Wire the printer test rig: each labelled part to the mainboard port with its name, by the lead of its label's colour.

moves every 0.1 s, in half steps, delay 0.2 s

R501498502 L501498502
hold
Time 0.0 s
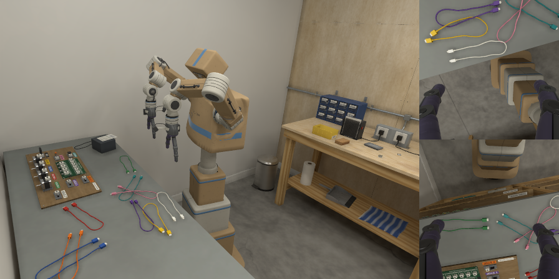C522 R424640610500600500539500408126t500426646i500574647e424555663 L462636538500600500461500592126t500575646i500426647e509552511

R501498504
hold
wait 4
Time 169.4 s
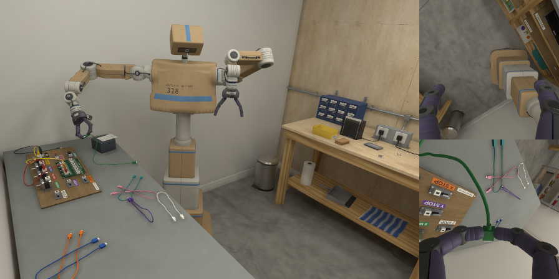C522 R344644580549567444568431476010t500486629i500513630e321572671 L532608613500600500400500496126t500575646i500426647e577533641

R481516485507556456500
R475516492507554456500
R470516497507554456500t500514491i500478485
R467516498505554456500t500511494i500483490
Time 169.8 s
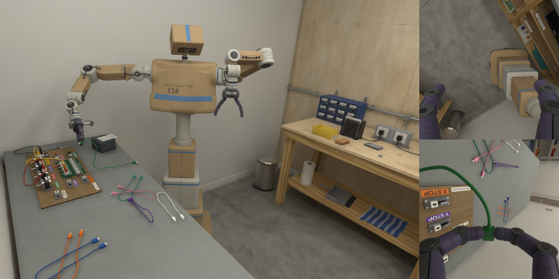C522 R340650575542557429529418451010t500486629i500513630e321576672 L532608613500600500400500496126t500575646i500426647e577533641

R469516501502554457500
R470516503498554456500t500509495i500485491
R470514505496552458500t500511493i500483489
R469516509494550457500t500509495i500485491
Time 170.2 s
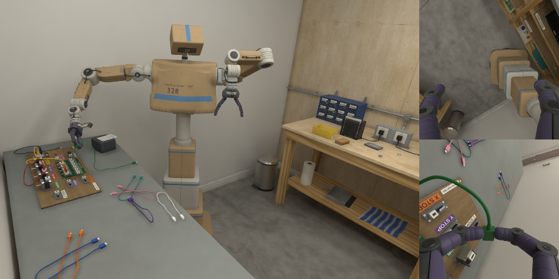C522 R332654574529548417481418446010t500486629i500513630e321581673 L532608613500600500400500496126t500575646i500426647e577533641

R470518513494550459500t500508495i500486492
R469518519494550459500t500509495i500485491
R466518522492550459500t500507496i500488493
R462514521489550462500
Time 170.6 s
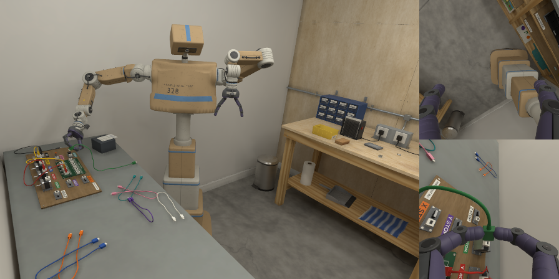C522 R325658576510539408440429463010t500486629i500513630e323588676 L532608613500600500400500496126t500575646i500426647e577533641

R462510519488550466500t500509495i500485491
R462506519487550468500t500507496i500488493
R464504522485550468500t500509495i500485491
R465508526485548469500i500486492
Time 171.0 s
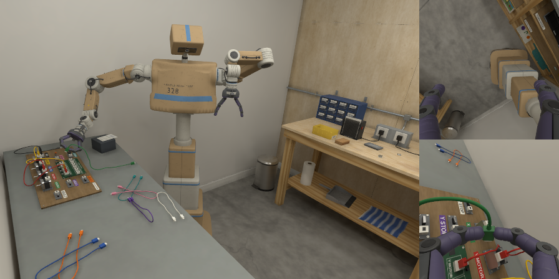C522 R316661579486533406415447494010t500486629i500513630e325596680 L532608613500600500400500496126t500575646i500426647e577533641

R464512530484548471500t500507496i500489494
R463516534482548473500i500488493
R463520534481548477500
R467526535480548481500t500509495i500485491
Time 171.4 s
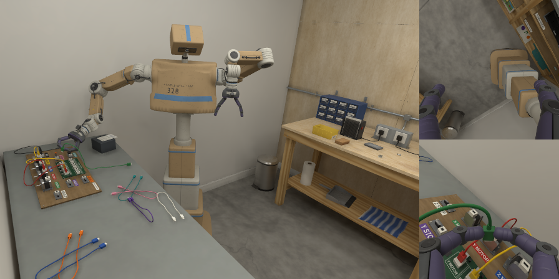C522 R307664585461529412410469530010t500486629i500513630e329605685 L532608613500600500400500496126t500575646i500426647e577533641

R472534536482548481500t500511493i500483489
R481542536484546482500t500512492i500481487
R489550534488540483500t500514491i500478485
R498554524493528488500t500515490i500476483
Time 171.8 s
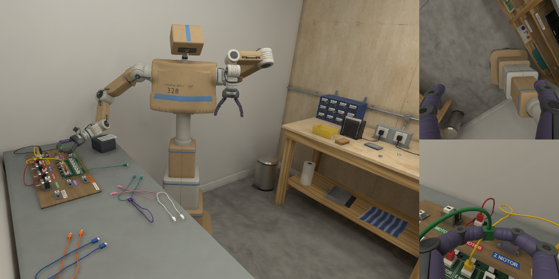C522 R299671592437526426422488562010t500486629i500513630e339619686 L532608613500600500400500496126t500575646i500426647e577533641

R500556516496516493500t500514491i500478485
R502546509497508497500t500510494i500483490
R501530504t500507497i500488494
R501512502t500506497i500489494
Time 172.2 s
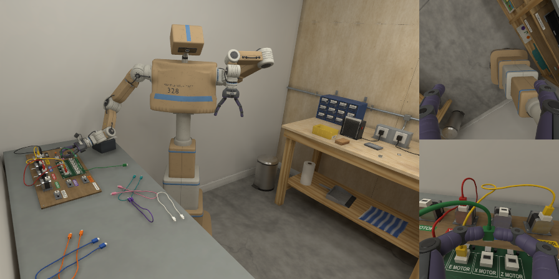C522 R298683597427527437434498575010t500486629i500513630e349629683 L532608613500600500400500496126t500575646i500426647e577533641

hold
Rt500507496
hold
hold
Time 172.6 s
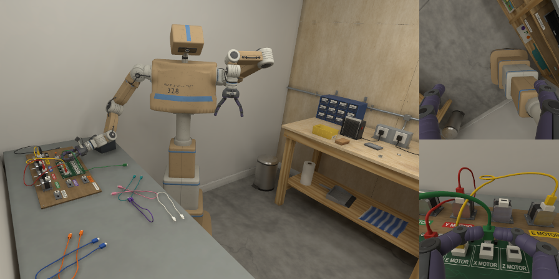C522 R298686597427527437435498576011t500486630i500513630e351630682 L532608613500600500400500496126t500575646i500426647e577533641

hold
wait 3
R501508502
R502520500502502500500
R502520500
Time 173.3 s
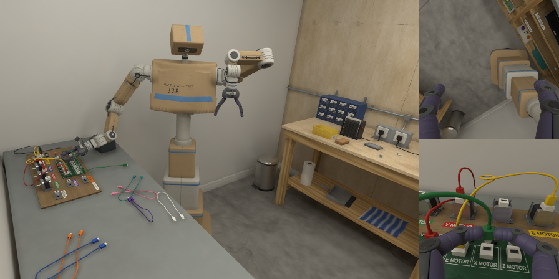C522 R298686597427527437435498576011t500486629i500513630e351630681 L532608613500600500400500496126t500575646i500426647e577533641

R501510502500502500500
R501506504
R501502502
R501500502
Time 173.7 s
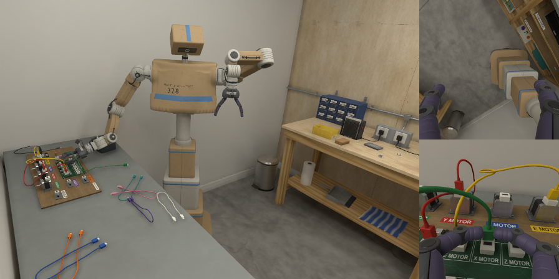C522 R298690597426528439436498576011t500486629i500513630e354632679 L532608613500600500400500496126t500575646i500426647e577533641

R501502502
R500502502
R500504500
R500504500503500497500t500508495i500486492
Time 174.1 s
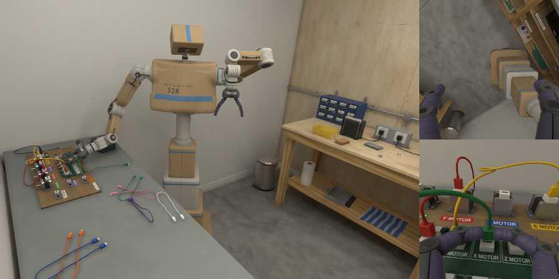C522 R298691597426527439436498576011t500486629i500513630e355632678 L532608613500600500400500496126t500575646i500426647e577533641

R500504500505500495500t500510494i500484490
R500506502505500495500t500511493i500482488
R500506502505500495500t500513492i500479486
R498508500506500493500t500514492i500477485
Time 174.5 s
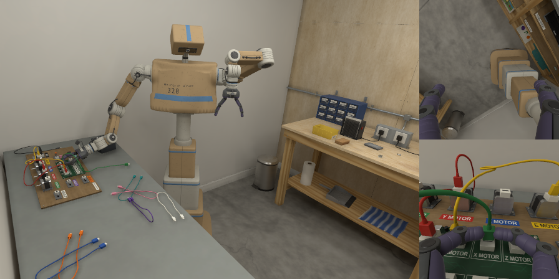C522 R298691597427530439436498576010t500486629i500513630e354632679 L532608613500600500400500496126t500575646i500426647e577533641

R498508500506500493500t500515491i500476484
R498510501506500493500
R498512501505500495500
R498514501505500495500
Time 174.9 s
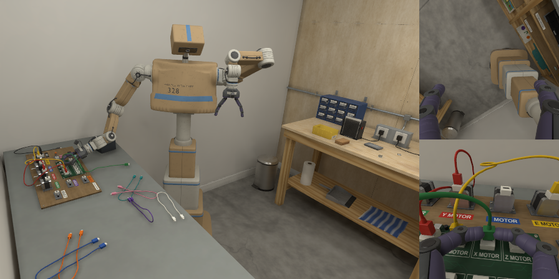C522 R298692597428535440436498576010t500486629i500513630e352630680 L533608613500600500400500496126t500575646i500426647e577533641

R498516501
R498518501503500495500
R498518501503500495500
hold
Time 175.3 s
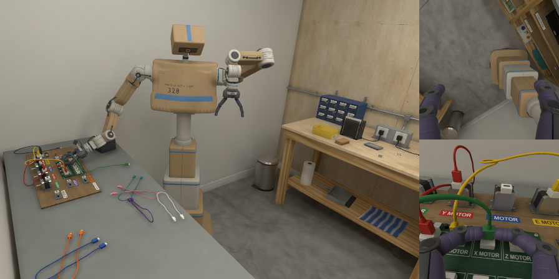C522 R298692597429538441435498576010t500486629i500513630e351630680 L533609613500600500400500496126t500575646i500426647e577533641

hold
hold
hold
hold
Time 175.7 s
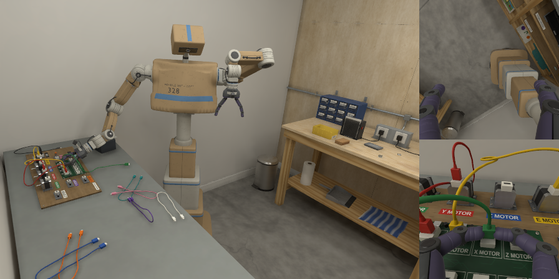C522 R298693597430539441435499576010t500486629i500513630e350629680 L533609613500600500400500496126t500575646i500426647e577533640

R498514500
R498516500504500499500
hold
R496518501
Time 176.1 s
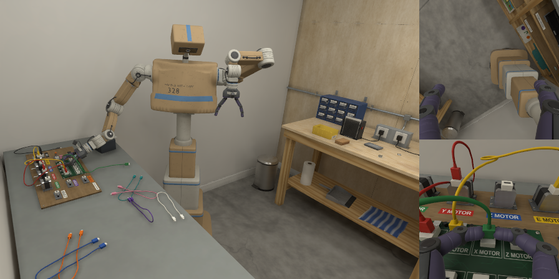C522 R298693597430540441435499576010t500486629i500513630e350629680 L533608613500600500400500496126t500575646i500426647e577533640

hold
hold
hold
R498506501t500510494i500483490
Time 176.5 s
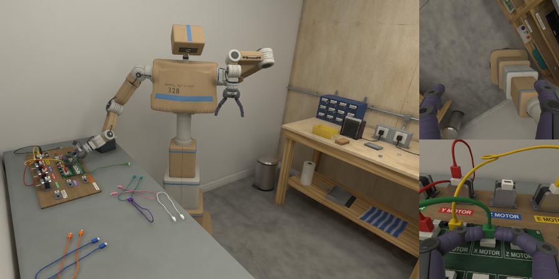C522 R298694597430540441435498576010t500486629i500513630e350629680 L533608613500600500400500496126t500575646i500426647e577533640

R500498502t500502499i500495498
R500498502502502500500t500498500i500501500
R500498502t500496500i500503500
R505494505t500493500i500507500
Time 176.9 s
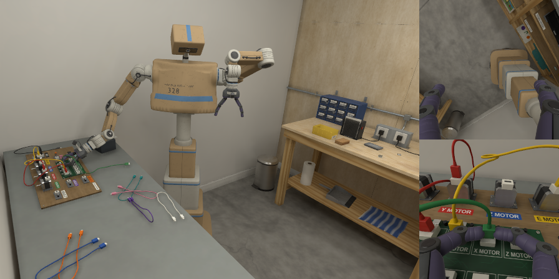C522 R298694597430541442435498576011t500486629i500513630e350629681 L532608613500600500400500496126t500575646i500426647e577533641

R510490511t500493501i500507500
R517482516t500496501i500505500
R522476520t500500501
R515480516
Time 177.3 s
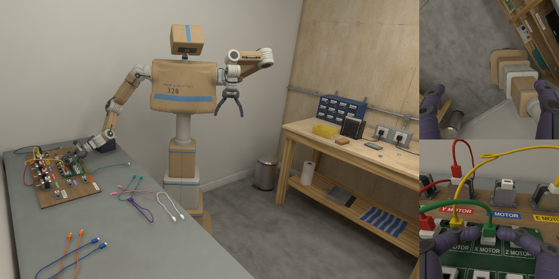C522 R299693598430541442436498576025t500478630i500520630e349629683 L532608613500600500400500496126t500575646i500426647e577533641

R506490508
Ri500499500
R502498500
hold
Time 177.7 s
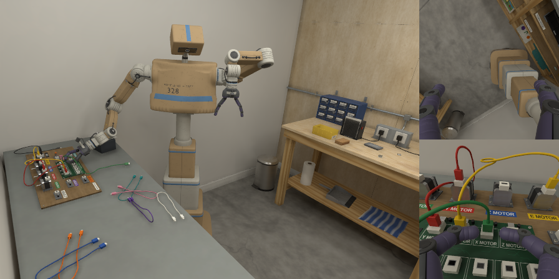C522 R301690600430541442436497576025t500479630i500521630e348628686 L532608613500600500400500496126t500575646i500426647e577533641

hold
hold
hold
hold
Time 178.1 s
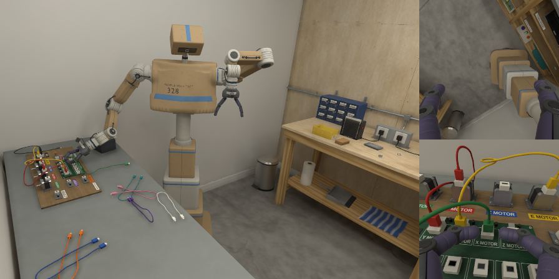C522 R301690600430541442436497577024t500479630i500520630e349628686 L532608613500600500400500496126t500575646i500426647e577533641

hold
hold
hold
hold
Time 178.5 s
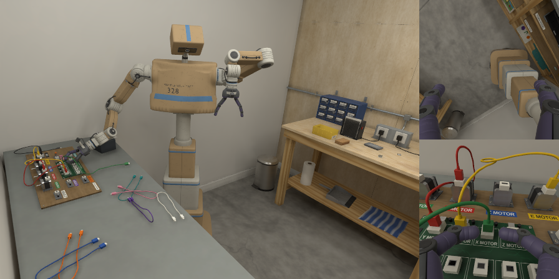C522 R301690600430541442436497577024t500479630i500520630e349628686 L532608613500600500400500496126t500575646i500426647e577533641

hold
hold
hold
hold
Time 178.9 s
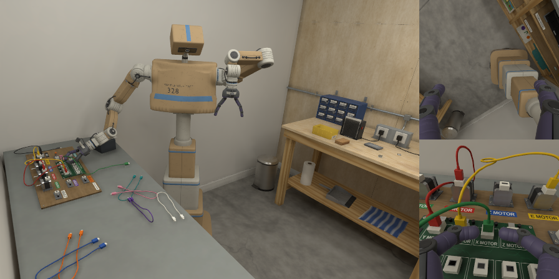C522 R301690600430541442436497577024t500479630i500520630e349628686 L532608613500600500400500496126t500575646i500426647e577533641

hold
hold
hold
hold
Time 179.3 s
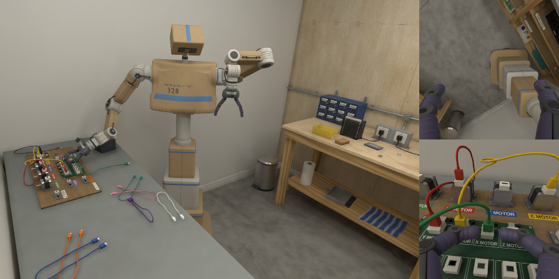C522 R301690600430541442436497577024t500479630i500520630e349628686 L532608613500600500400500496126t500575646i500426647e577533641

hold
hold
hold
hold
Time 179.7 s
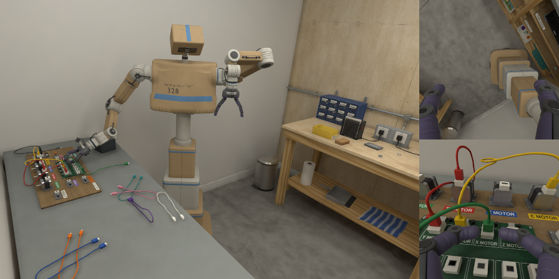C522 R301690600430541442436497577024t500479630i500520630e349628686 L532608613500600500400500496126t500575646i500426647e577533641

hold
hold
hold
hold
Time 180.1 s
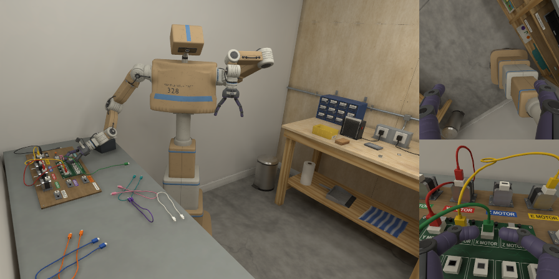C522 R301690600430541442436497577024t500479630i500520630e349628686 L532608613500600500400500496126t500575646i500426647e577533641

hold
hold
hold
hold
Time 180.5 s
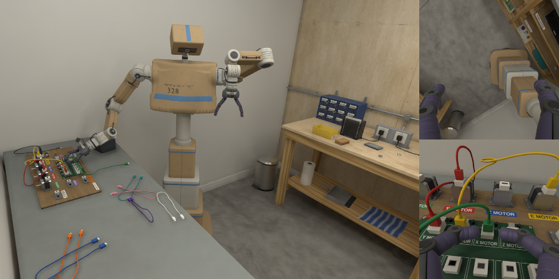C522 R301690600430541442436497577024t500479630i500520630e349628686 L532608613500600500400500496126t500575646i500426647e577533641

hold
hold
hold
hold
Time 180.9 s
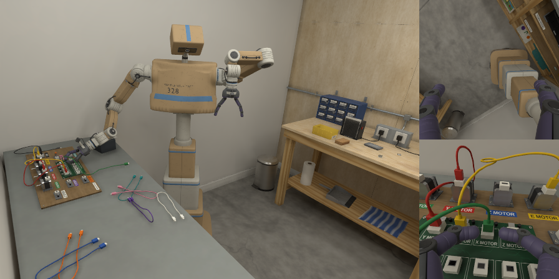C522 R301690600430541442436497577024t500479630i500520630e349628686 L532608613500600500400500496126t500575646i500426647e577533641

hold
R505488505
R506476508
R510454511
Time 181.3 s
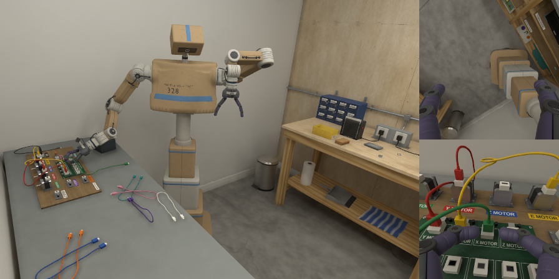C522 R301690600430541442436497577024t500479630i500520630e348628686 L532608613500600500400500496126t500575646i500426647e577533641

R510432511
R510418511
R506410508
R505428505
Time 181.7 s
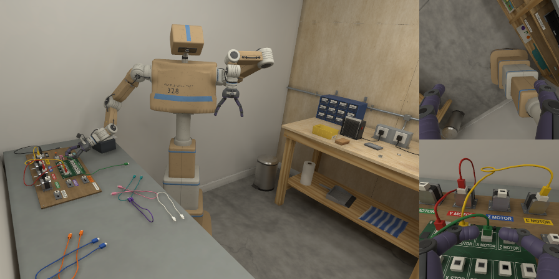C522 R303680602430541442436498577024t500479630i500520630e343622692 L532608613500600500400500496126t500575646i500426647e577533641

R501452502
R502476500
R501490502
R501496502
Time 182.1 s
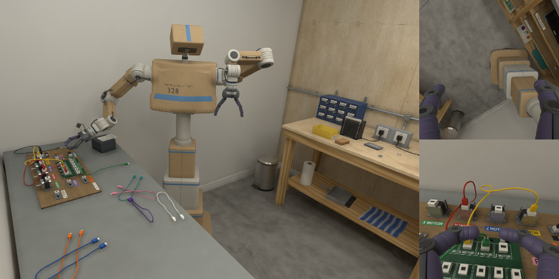C522 R304667602430541442436497576024t500479630i500520630e339617694 L532608613500600500400500496126t500575646i500426647e577533641

hold
hold
B501499509
B502496524
B503493541
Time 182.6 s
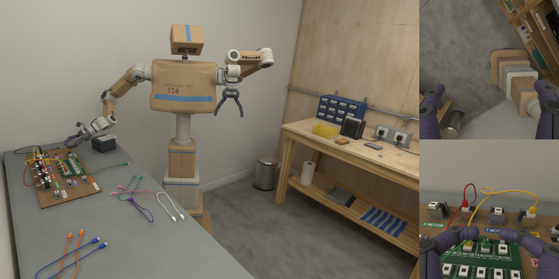C522 R304667602430541442436497576024t500479630i500520630e339617693 L532608613500600500400500495126t500575646i500426647e577533642

B504491555
B506490566
B506490568
B506490566
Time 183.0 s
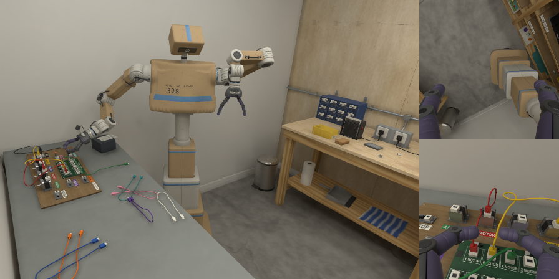C522 R313667580438541433426497567024t500479630i500520630e336617672 L539608621500600500402500482126t500575646i500426647e580533657

B505491558
B504492546
B502495530
B501498513
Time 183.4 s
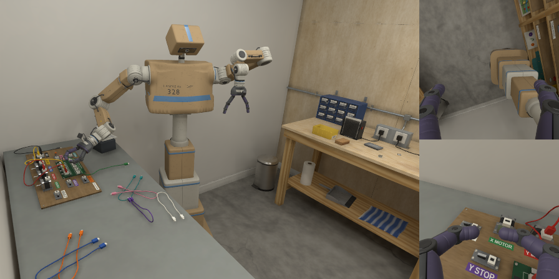C522 R332667553451541423415497553024t500479630i500520630e337617649 L546608633500600500406500465126t500575646i500426647e580533675

hold
hold
hold
hold
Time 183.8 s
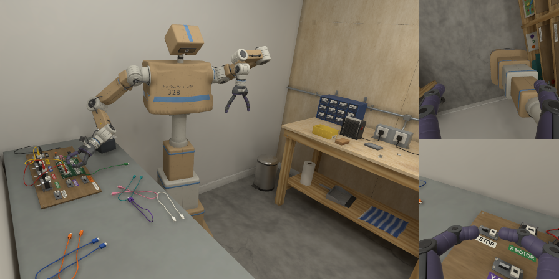C522 R336667547454541422413497550024t500479630i500520630e337617645 L547608636500600500408500461126t500575646i500426647e580533677

R506498501505494505500
R514498501509486513500
R524500502518474525500
R533502502526462535500
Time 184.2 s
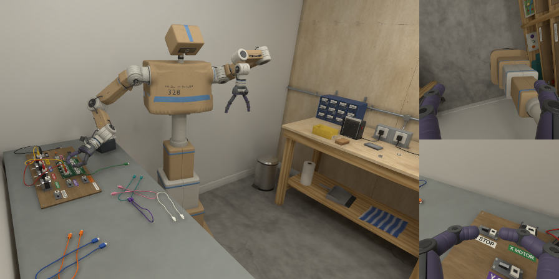C522 R337667547455542421412494547024t500479630i500520630e337616645 L547608635500600500408500462126t500575646i500426647e579533677

R538506503531454543500
R538506505530452547500e476458471
R537506507530452547500
R535506507528452546500
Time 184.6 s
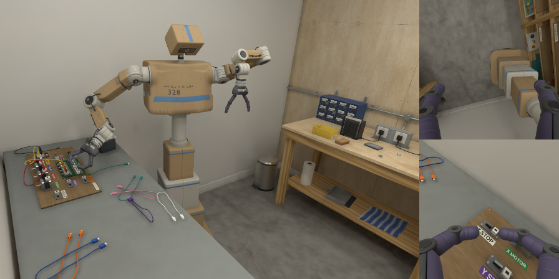C522 R343669547465546418409464518024t500479630i500520630e332609641 L547608636500600500408500462126t500575646i500426647e579533677

R535506509527450548500
R534504511525448547500
R530502512523448549500
R528502511523448549500
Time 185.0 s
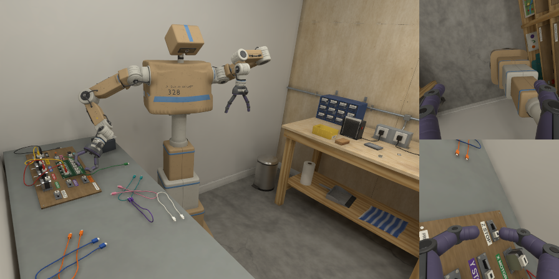C522 R351671548477552418428434478024t500479630i500520630e329600635 L547608635500600500408500462126t500575646i500426647e579533677

R528500511520446550500
R528498513519444550500
R528498513519444550500
R526496513517444549500
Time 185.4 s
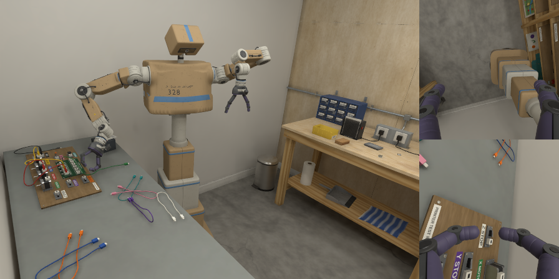C522 R357672550489559420470421446024t500479630i500520630e327592630 L547608635500600500408500462126t500575646i500426647e579533677

R525494515515442549500
R523494516513442547500
R523494516511442546500
R525492516509440546500
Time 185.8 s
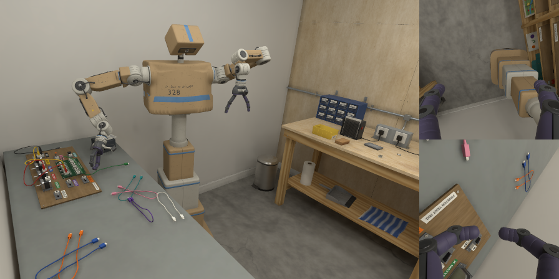C522 R362672553498565424523427436024t500479630i500520630e327584624 L547608635500600500408500462126t500575646i500426647e579533677

R524492520510440544500
R525494523510438544500
R524496527509438539500
R523498531507436539500
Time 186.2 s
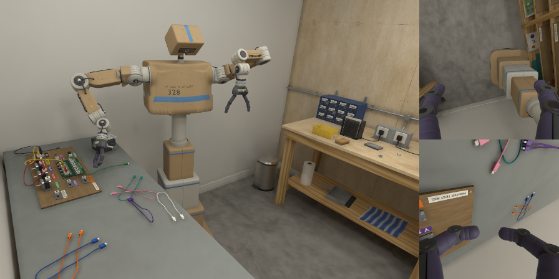C522 R367671556507571430569446452024t500479630i500520630e327576620 L547608635500600500408500462126t500575646i500426647e579533677

R522502534508438535500
R521506538508436533500
R520510542507436531500
R519514546507434531500
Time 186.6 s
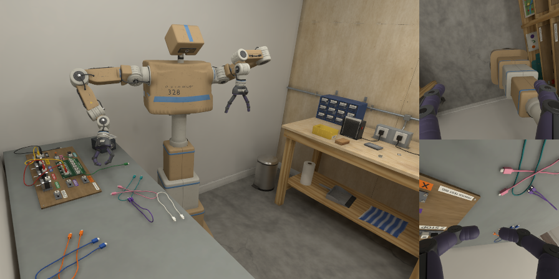C522 R372672562517578440595471488024t500479630i500520630e329571617 L547608635500600500408500462126t500575646i500426647e580533677

R517516549508436527500
R515518555508434525500
R514520559507432520500
R516520560506432518500
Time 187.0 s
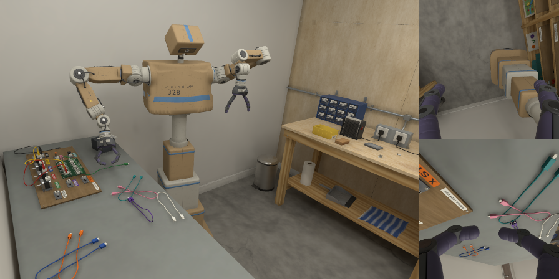C522 R376676572524585454594491533024t500479630i500520630e329569616 L547608635500600500408500462126t500575646i500426647e580533677

R513518563506432516500
R513518565505432514500
R511514563503432511500
R509514564504430509500
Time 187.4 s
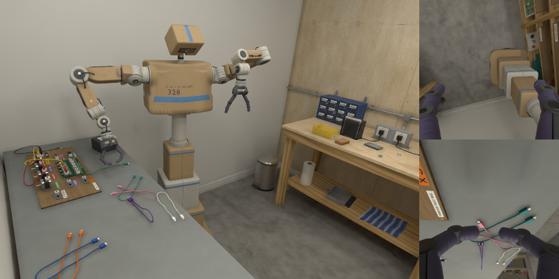C522 R379681585531591472568499573024t500479630i500520630e329570617 L547608635500600500408500462126t500575646i500426647e580533677

R508512566503430505500
R506512567503432503500
R505510569502430500500
R505508571503430497500
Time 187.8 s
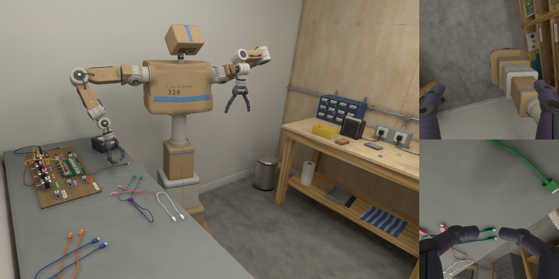C522 R381685598536593491525500597024t500479630i500520630e328572618 L547608635500600500408500462126t500575646i500426647e579533677

R503508571501432494500
R502510568502434492500
R502518560502444492500
R501524548502456492500
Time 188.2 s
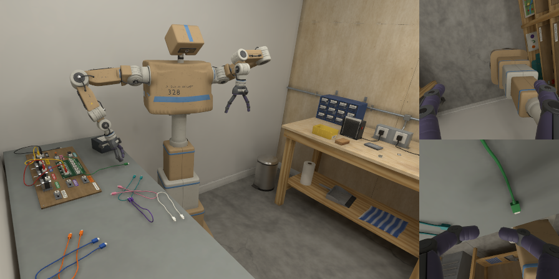C522 R382687613538592511475499597024t500479630i500520630e327577621 L547608635500600500408500462126t500575646i500426647e579533677

R501524531501474496500
R501520515500488498500
R501510504
hold
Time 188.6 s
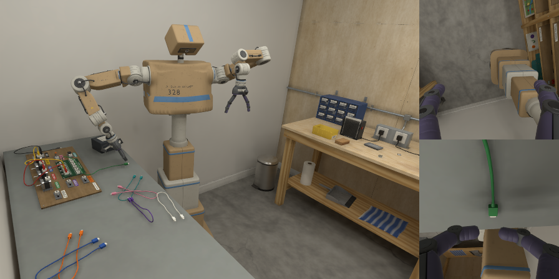C522 R382692622538590522450500587024t500479630i500520630e327586625 L547608636500600500408500462126t500575646i500426647e579533677

hold
hold
hold
R497522505498496501500
R496542509498494501500
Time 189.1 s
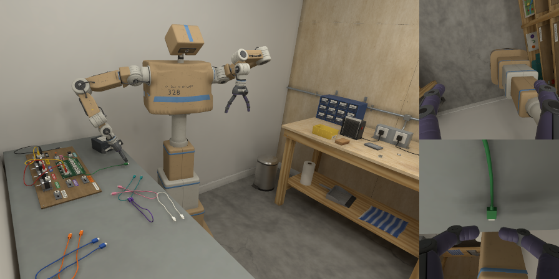C522 R382694622538590522450500587024t500479630i500520630e327587626 L547608635500600500408500462126t500575646i500426647e579533677

R500538510
R500524506500498500500
R500514502
R501506502
